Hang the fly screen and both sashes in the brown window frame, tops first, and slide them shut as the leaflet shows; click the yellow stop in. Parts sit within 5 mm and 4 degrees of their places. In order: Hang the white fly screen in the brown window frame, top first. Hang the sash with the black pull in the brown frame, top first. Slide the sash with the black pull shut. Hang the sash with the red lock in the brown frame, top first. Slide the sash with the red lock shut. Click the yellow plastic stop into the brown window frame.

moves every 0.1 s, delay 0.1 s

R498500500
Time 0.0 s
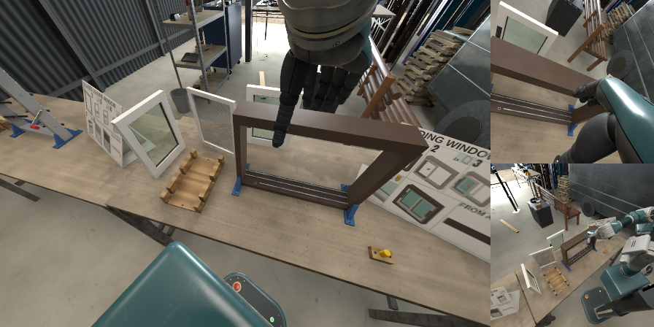C551 R520537305500600501559499581096t515488623i521606624m504606625r487607622l472604602e580491245 E536550

R498495500
R498488500
R498487499
hold
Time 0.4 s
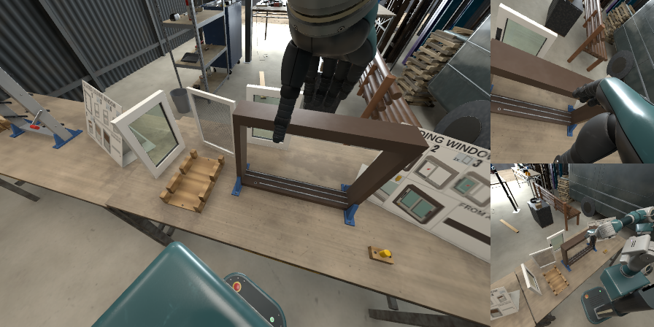C551 R520534305500600501559500581096t515488623i521606624m504606625r487607622l472604602e579491244 E536550

R499498500
hold
hold
hold
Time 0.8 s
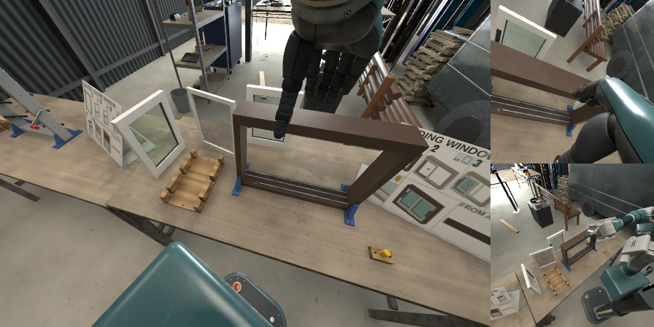C551 R521533305500600501559500581096t515488623i521606624m504606625r487607622l472604602e579490244 E536550

R498500499
R497500499
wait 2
R497499500
hold
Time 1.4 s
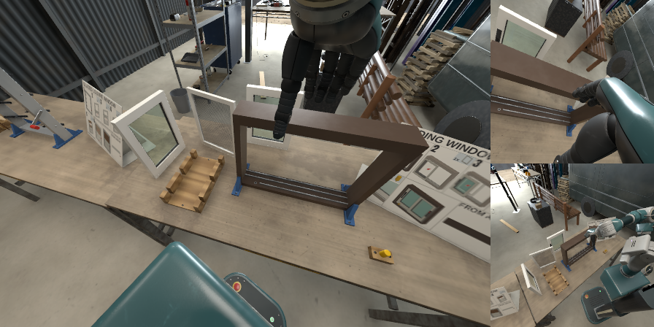C551 R520533305500600501559500581096t515488623i521606624m504606625r487607622l472604602e579490244 E536550

hold
hold
R498501499
R496502499500501502500
R494503499500501504500
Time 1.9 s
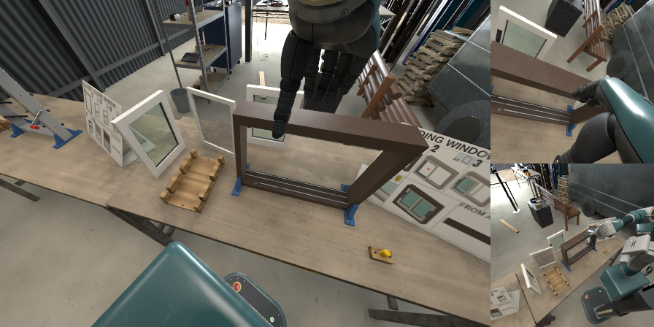C551 R520533305500600501559500581096t515488623i521606624m504606625r487607622l472604602e579490244 E536550

R492504499499502506500e501500499
R489506498499503508500e500499498
R486506498499504510500e500499498
R484507497498505512500e501500499
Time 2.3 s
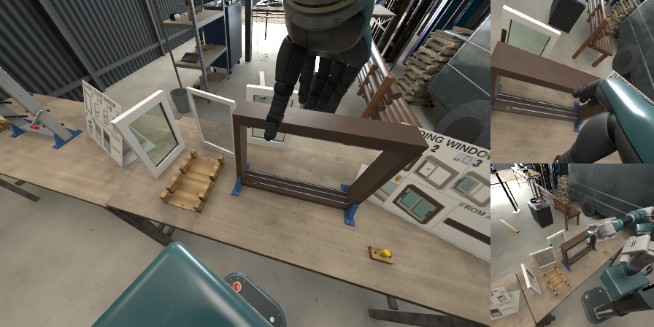C551 R516535304490600500561506579096t515488623i521606624m504606625r487607622l472604602e579490244 E536550

R482508497498506514500e502501499
R480508496497507516500e502501499
R477508495496509518500e502501499
R475507494495511521500e502501499
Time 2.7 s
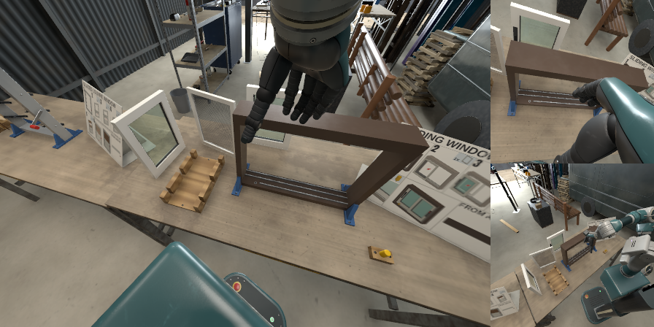C551 R510538303473596499565519574096t515488623i521606624m504606625r487607622l472604602e579490244 E536550

R473507494494512522500e503501499
R472505494493514524500e503501499
R470503494491517526500e503501499
R469500494489519527500e503501498
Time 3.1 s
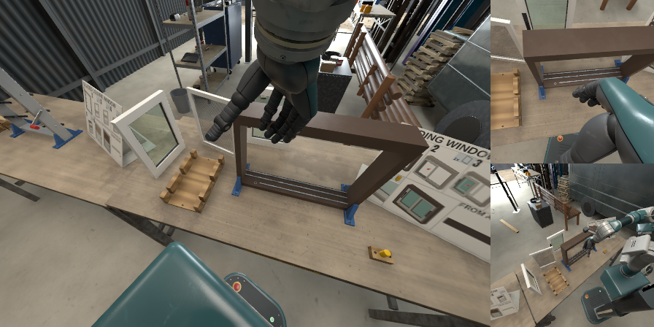C551 R497540300442581499566548558096t515488623i521606624m504606625r487607622l472604602e580490243 E536550

R469498494487521528500e503501498
R469495495485524530500e504502498
R471492497483526531500e504502498
R473488500480528532500e504502499
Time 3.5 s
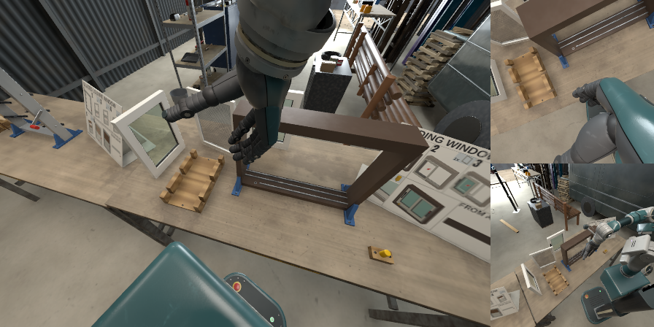C551 R484538299415552509552581527096t515488623i521606624m504606625r487607622l472604602e581490242 E536550

R475486503477530532500e504502499
R478484506474532533500e504502499
R482483510471534534500e504502498
R486480514468536536500e504502497
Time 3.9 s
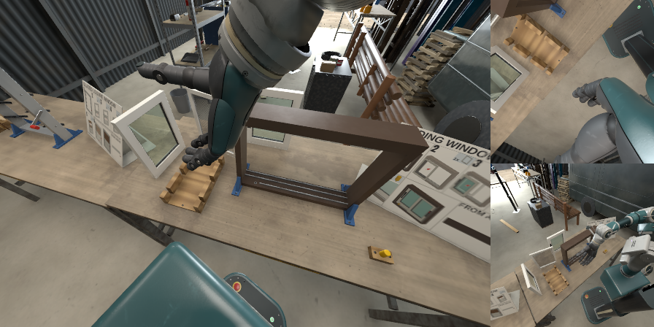C551 R476532301408522532519597487096t515488623i521606624m504606625r487607622l472604602e581491242 E536550

R491480518465537537500e504502497
R496480521465535537500e503500496
R502481521469532534500e502498494
R506482519476527528500e501496491
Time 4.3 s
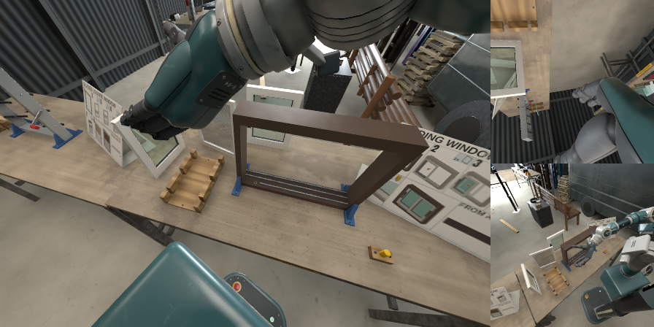C551 R473524309428503569457576451096t515488623i521606624m504606625r487607622l472604602e582490240 E536550

R508483516484522522500e499494488
R509484513490518516500e496492487
R510485512493517512500e495491485
R512486512494517510500e494491485
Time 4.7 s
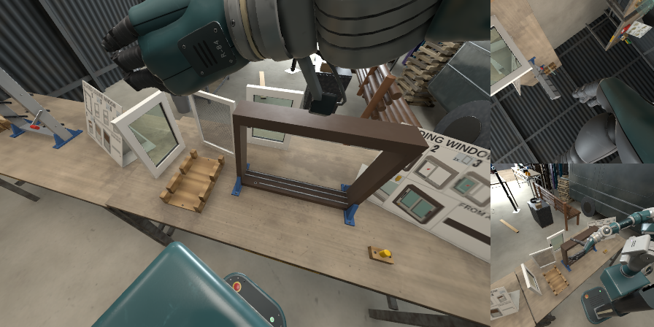C551 R477517317453504588421542456096t515488623i521606624m504606625r487607622l472604602e581488236 E536550

R515488512495518509500e494491484
R519491512494518508500e494491483
R522494510493519507500e494491483
R524497509492520506500e493491482
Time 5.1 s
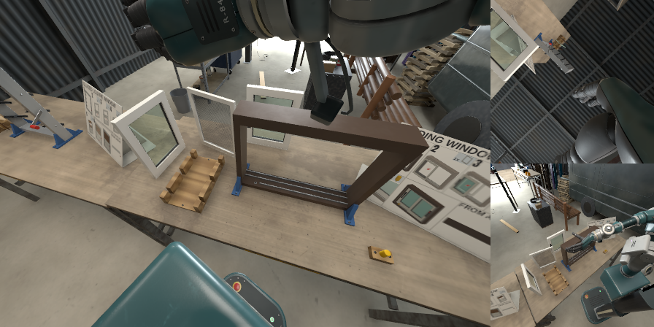C551 R485512322475507597408528474096t515488623i521606624m504606625r487607622l472604602e579484229 E536550

R526502507490521505500e492492482
R529504504489522505500e492492481
R532507502487523505500e493493482
R537509501484525507500e494494483
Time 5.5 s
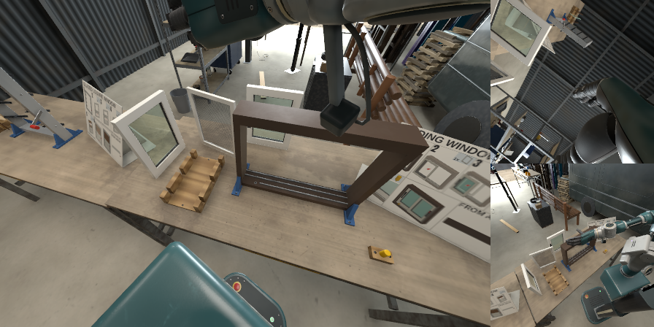C551 R497512325501518598402518498096t515488623i521606624m504606625r487607622l472604602e576481222 E536550

R542512499480528509500e494495484
R545515494477531511500e494496485
R544518486474533513500e495496486
R539520476472533514500e496497487
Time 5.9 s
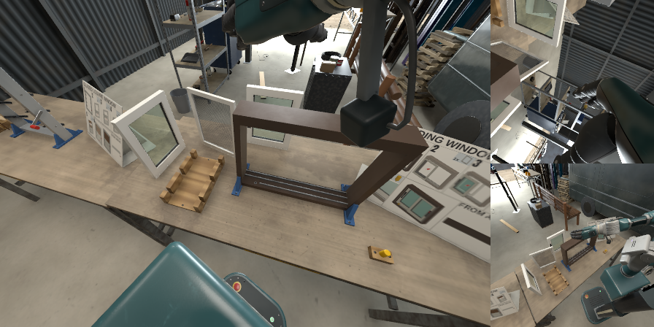C551 R518519324536549580407510536096t515488623i521606624m504606625r487607622l472604602e574478214 E536550

R532519467470531515500e496497487
R523518459469528515500e496498487
R513515453468524515500e496498488
R503511449467522516500e496498489
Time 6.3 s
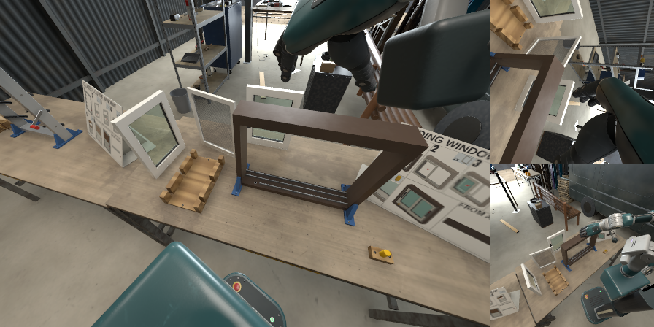C551 R531528308547581535426514566096t515488623i521606624m504606625r487607622l472604602e572478209 E536550

R494505444466521517500e497499491
R488503444465523515500e499500498
R488504456470526508500e502501510
R492508477479527500500e504501520
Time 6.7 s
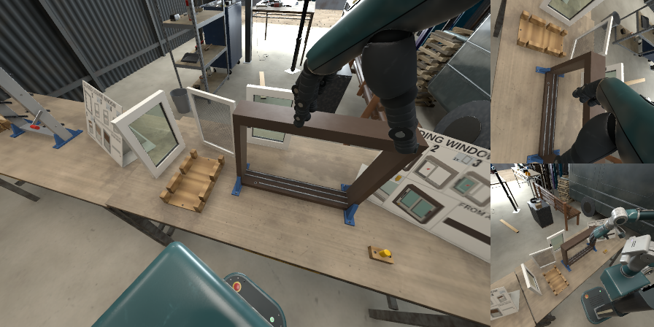C551 R529531287532594488440530575096t515488623i521606624m504606625r487607622l472604602e572477207 E536550

R495510496489525494500e505503525
R497511505496523492500e506504526
R498510509501522491500e506505525
R498509510504522491500e506506523
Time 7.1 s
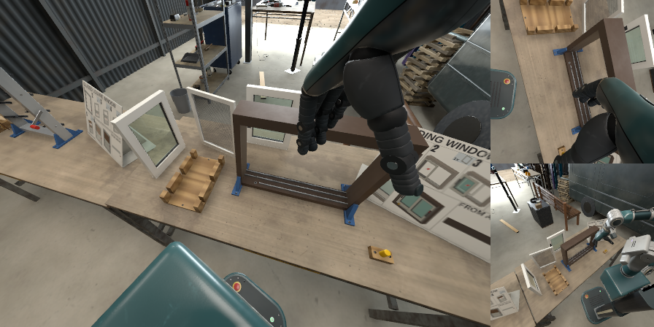C551 R527534281526588460469546583096t515488623i521606624m504606625r487607622l472604602e573478215 E536550

R497508511506520492500e505507523
R496506512507519494500e506507522
R496505513508519495500e505507521
R496504514509518496500e505507520
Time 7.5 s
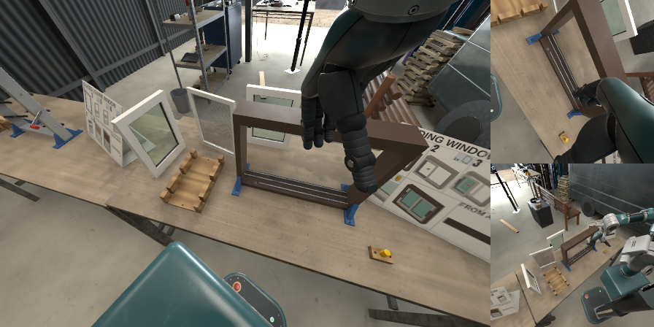C551 R527537286523589460499542591096t515488623i521606624m504606625r487607622l472604602e575481224 E536550

R495502514510517498500e505508518
R495501513511516499500e505508517
R494500513511515499500e504508516
R494500513511514500500e504508516
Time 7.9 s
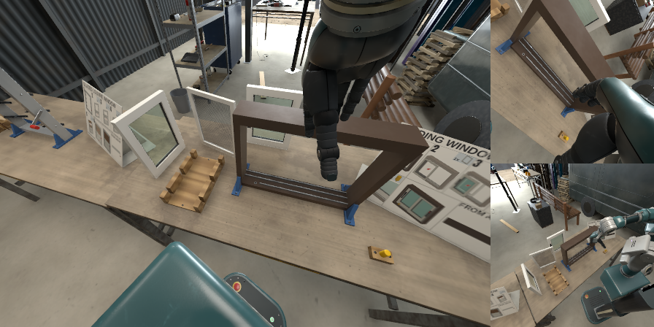C551 R525538291517593467523529593096t515488623i521606624m504606625r487607622l472604602e577484232 E536550

R494499513511513501500e504507515
R494498512511512502500e504507513
R495497511510511502500e503507512
R495497510509510502500e502507511
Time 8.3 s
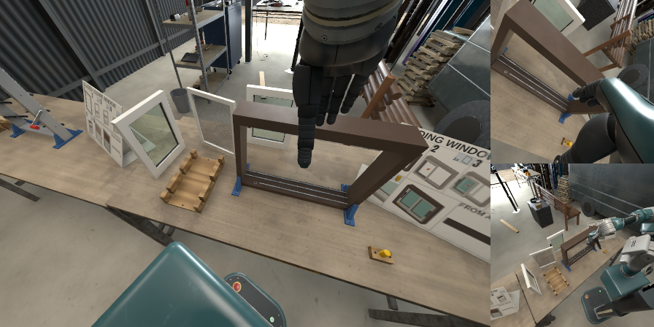C551 R523538297510597479540515590096t515488623i521606624m504606625r487607622l472604602e578487238 E536550

R495497509509509502500e502506510
R495497508509508503500e502506509
R495498507507507503500e502506508
R496498506506506502500e501505507
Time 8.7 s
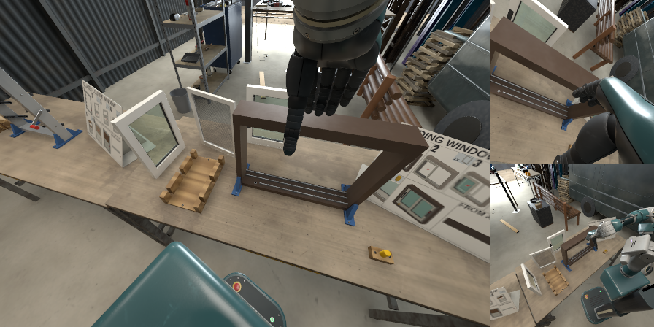C551 R522537302504600492552505585096t515488623i521606624m504606625r487607622l472604602e579489242 E536550

R496498506505505502500e501504507
R496497505505504502500e501503505
R497498503504503502500e501502504
R498499501
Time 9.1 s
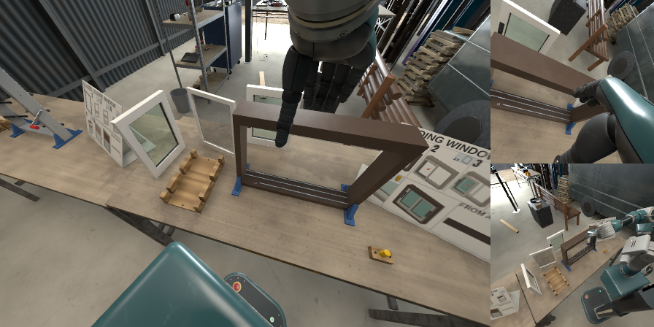C551 R521536304501600499557501582096t515488623i521606624m504606625r487607622l472604602e579490244 E536550

R498499501501501500500
hold
R498500500
hold
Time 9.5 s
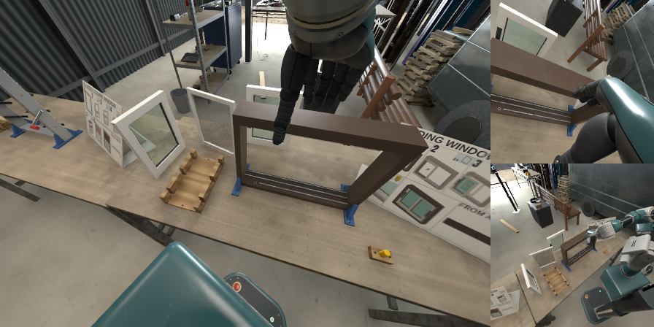C551 R520536305500600501559499581096t515488623i521606624m504606625r487607622l472604602e579491245 E536550

hold
hold
B502503506
B507511520
B514522538
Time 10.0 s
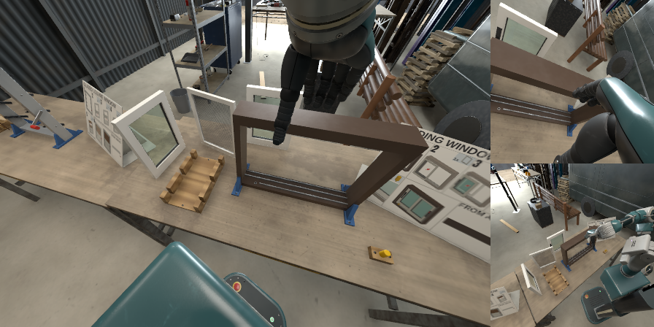C551 R520536305500600501559499581096t515488623i521606624m504606625r487607622l472604602e579491245 E536550

B520533555
B524539566
B525542571
B525541570
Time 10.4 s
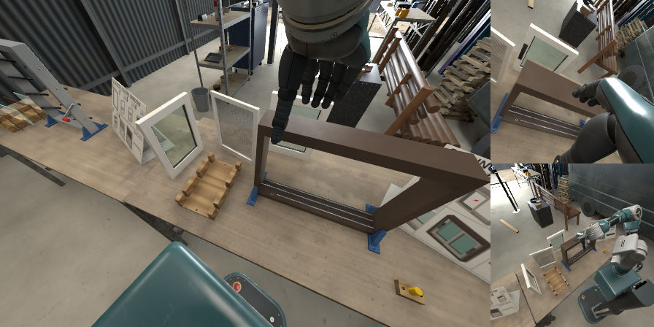C551 R520536306500600501559500581096t515488623i521606624m504606625r487607622l472604602e578491246 E536550

B522537562
B517529550
B511519533
B505508516
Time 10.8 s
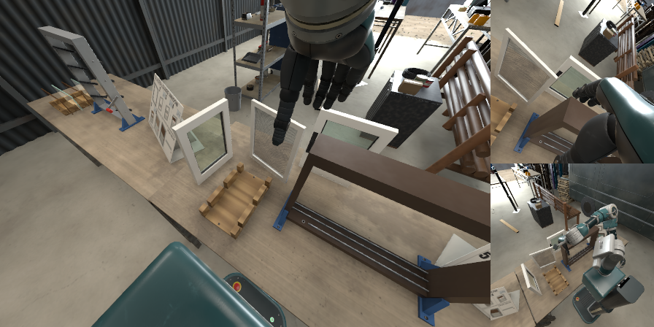C551 R520536304500600500559500581096t515488623i521606624m504606625r487607622l472604602e579490243 E536550

hold
hold
hold
hold
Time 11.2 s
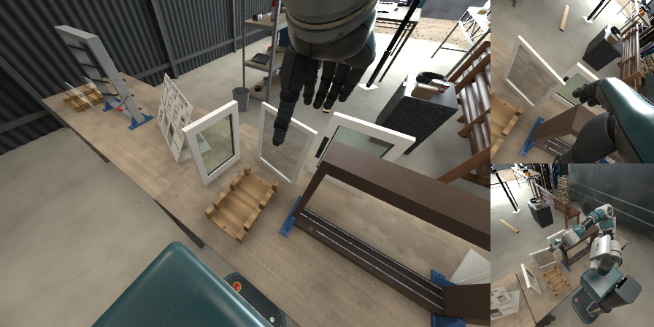C551 R520536304500600501559499581096t515488623i521606624m504606625r487607622l472604602e579491245 E536550

hold
hold
hold
hold
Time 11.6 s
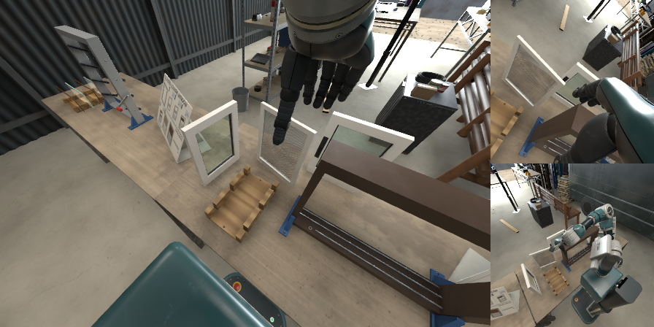C551 R520536305500600501559500581096t515488623i521606624m504606625r487607622l472604602e579491244 E536550

R503509516500502500500t500502501i500498501m500497500r500497500l500498501
R507518533500503500500t500508501i500492501m500492500r500492500l500494503
R510526547500504500500t500511501i500489501m500488500r500488500l500492504
R510527550500505500500t500512500i500487500m500488500r500488500
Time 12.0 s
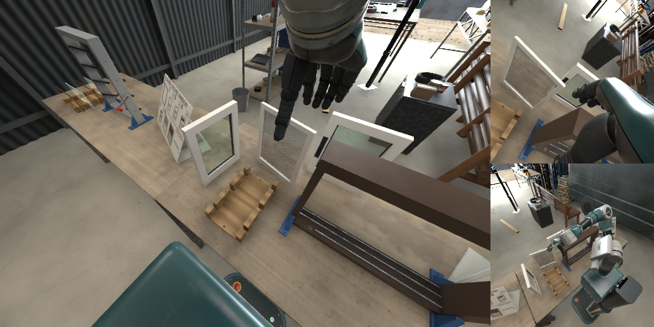C551 R522539311500600500560500580096t515491624i521603625m504603625r488603622l472602604e579493249 E536550

R510528550500506500500t500512500i500489500m500488500r500488500l500496502e491516528
R510528550501506499500t500513500i500488500m500488500r500488500l501493503e489516528
R509528550501506499500t500503500i500495500m500493500r500494500l501490503e487518529
R509528551501506500500t500513500i500494500m500498500r500495500l501490502e486521530
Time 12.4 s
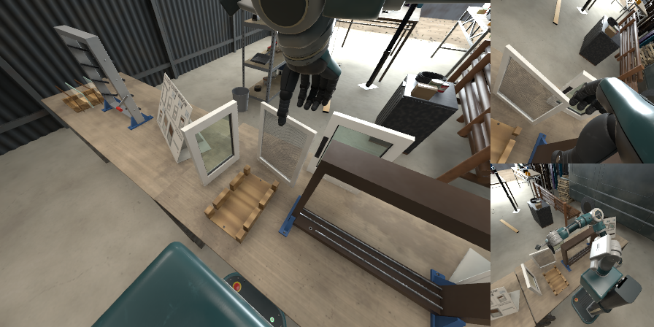C551 R527550331500600500566500575066t515506624i521587625m504588625r488588622l472595607e576499259 E536550

R509528552501506500500t500502500i500498500m500498500r500498500l500497501e487529533
R510528551501506500500t500504500i500496500m500496500r500496500l500496500e490541537
R509527547501506500500t501512498i500492499m500494499e492550537
R507523541501506500500t500501500i500499500m500498500l500499500e489546531
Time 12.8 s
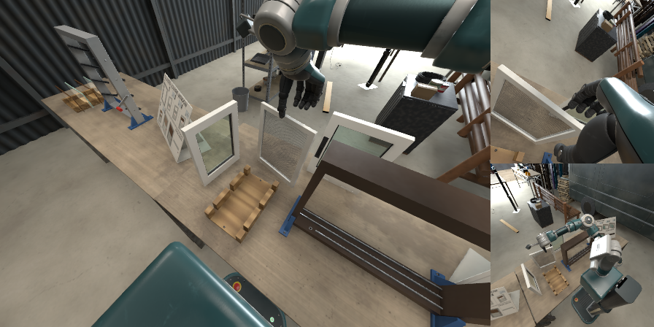C551 R531562351500600500572500569054t515513624i521582625m504583625r488583622l473586610e571511273 E536550

R504514525t500508500i500496500m500497500l499500500
R500505509t499494501i500503501m500500501
Ri500502500
Rm500501500
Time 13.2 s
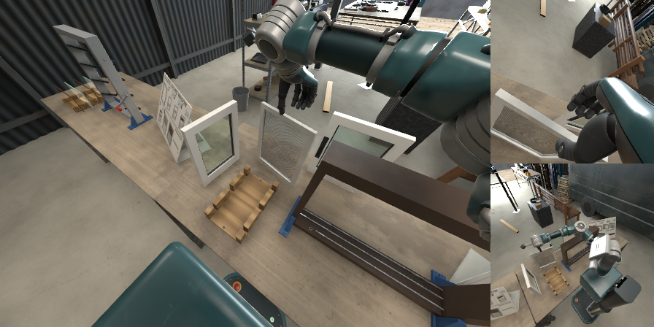C551 R533568362500600500576500566046t515518624i521578626m504580625r488581622l472583610e568522280 E536550

hold
hold
hold
R500499499
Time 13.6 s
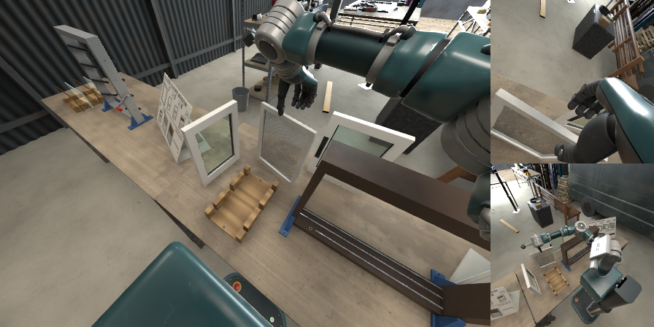C551 R533568362500600500576500566051t515514625i521580625m504580625r488581622l472583610e568522280 E536550

hold
R500499499
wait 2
R500509498t500505500i500495500m500495500r500495500l500497499
R501520497499500500500
R501530497t500505500i500495500m500495500r500495500l500496500e507523506
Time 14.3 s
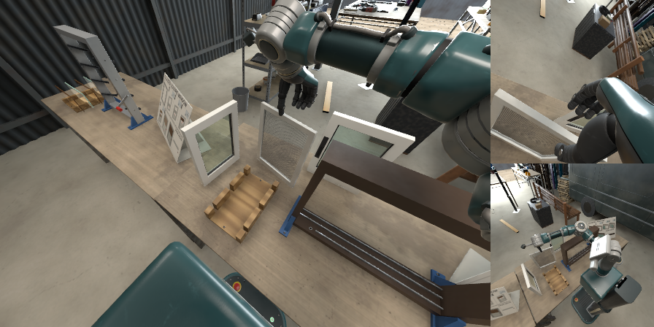C551 R534569362500600501576500566050t515514625i521580625m504579625r488580622l472582610e568523280 E536550

R500533498t500505500i500495500m500495500r500495500l500494500e508529507
R499535499t500504500i500495500m500495500r500495500l500494500e506526506
R499535499t500504500i500495500m500495500r500495500l501495500e505526505
R499531499t500504500i500495500m500495500r500495500l500495500e504528505
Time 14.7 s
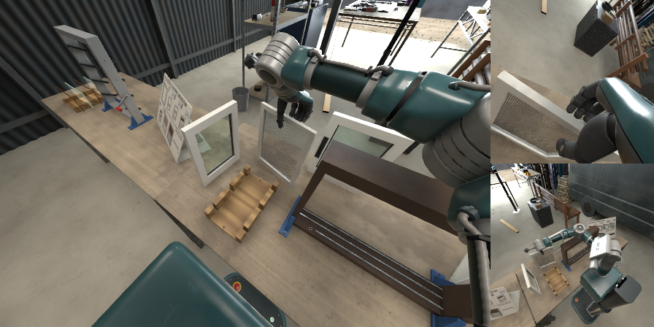C551 R534582362500600499575501566036t515521625i521573625m504572625r488573622l472575609e571532282 E536550

R500527499t500505500i500495500m500495500r500495500l500495500e504526504
R500519499t500505500i500495500m500495500r500495500l500495500e502514502
R499514498t500505500i500495500m500495500r500495500l500495500e501508501
Rt500505500i500495500m500495500r500495500l500495500
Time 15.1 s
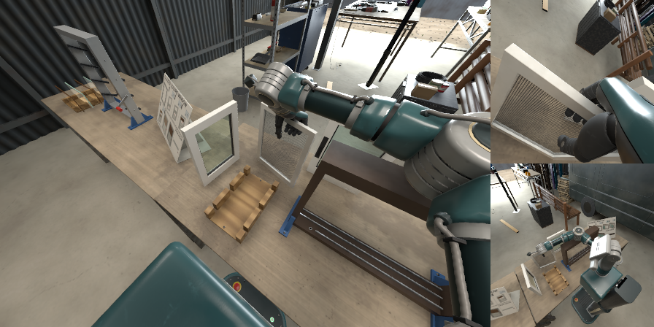C551 R534593362500600499575501566025t515526625i521567625m504566625r488567622l472570609e572541284 E536550

R499503499t500505500i500495500m500495500r500495500l500495500
Rt500505500i500495500m500495500r500495500l500495500
Rt500505500i500495500m500495500r500495500l500495500
Rt500505500i500495500m500495500r500495500l500495500
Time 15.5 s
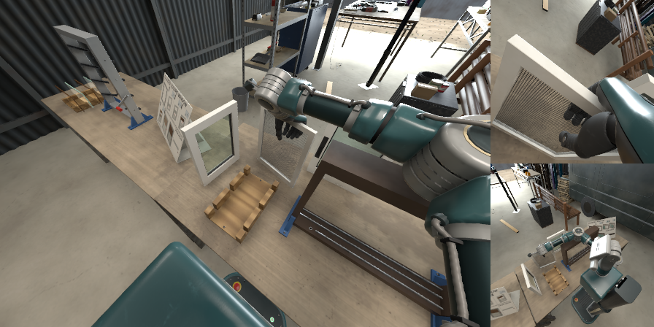C551 R534595362500600500575500566013t515532625i521561626m504560625r488561622l472563609e572542284 E536550

Rt500506500i500494500m500495500r500495500l501495500
Rt500506500i500494500m500495500r500495500l501495500
Rt500506500i500494500m500495500r500495500l500495500
Rt500502499i500498499m500499499r500494500l500495500
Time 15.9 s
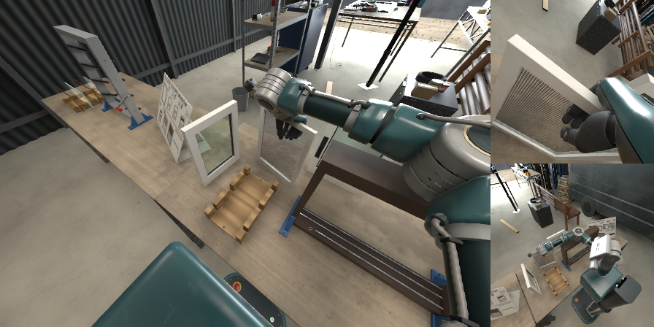C551 R534595362500600499575500566001t515538625i521554626m504554626r488555622l473557609e572542284 E536550

Rt502517493i499491496m500496498r500495500l500494500
Rt504533483i498483491m500492495r501495498
Rt506543473i498480488m501490494r501493497
Rt506542474
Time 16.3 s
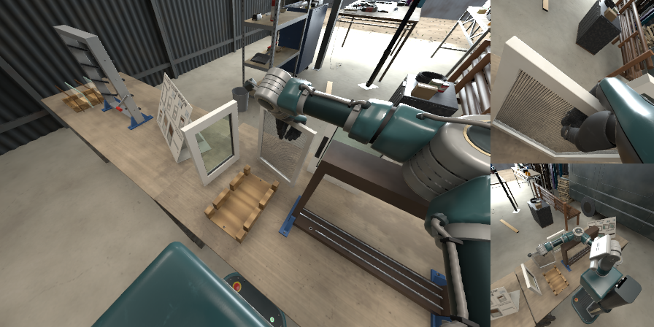C551 R534595362500600499575500566000t515539625i522550626m504551625r487551623l472551609e572542284 E536550

Rt505543474i493479488m501490495r501494497l501498499
Rt504540476i495475487
Ri496473486
hold
